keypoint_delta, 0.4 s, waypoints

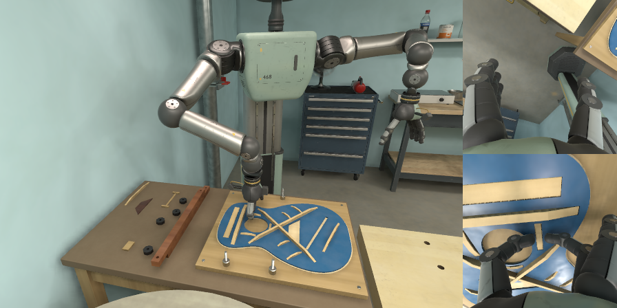R 63 643 867, 1 100 6, 24 -6 97, 14, tips 0 -17 129, 23 98 133, 0 15 131, -23 98 133. L 644 394 982, 0 100 1, -98 1 -17, 126, tips 0 76 145, 23 -74 147, 0 -74 147, -23 -74 147. Base. Camera 670, -1 41 91, 100 3 0

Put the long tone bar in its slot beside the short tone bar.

R499496501499499495501499504t500497500i500505496m500504500r500505496 L500500500 B500500500
